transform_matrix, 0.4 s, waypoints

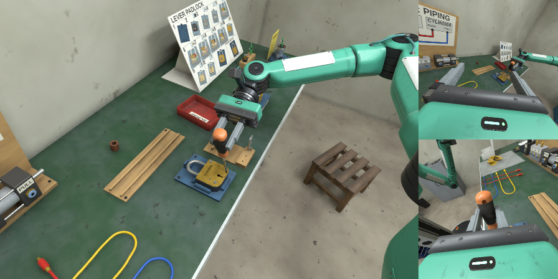R 450 -380 186, 24 89 -38, 94 -31 -14, 32. L 506 68 316, 42 -90 -7, -89 -43 15, 110. Base. Camera 410 115 675, 10 -71 -70, -98 -21 7
right matrix: 0.240 0.940 0.243 0.450 0.325 -0.314 0.892 -0.380 0.915 -0.135 -0.381 0.186; gripper: 0.032
left matrix: 0.165 -0.893 0.420 0.506 -0.002 -0.426 -0.905 0.068 0.986 0.149 -0.072 0.316; gripper: 0.110
base: 0.000 0.000 0.000

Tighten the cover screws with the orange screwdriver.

right matrix: 0.303 0.853 0.424 0.450 0.261 -0.502 0.824 -0.379 0.917 -0.139 -0.375 0.186; gripper: 0.000
left matrix: 0.165 -0.892 0.420 0.506 -0.001 -0.426 -0.905 0.069 0.986 0.149 -0.071 0.316
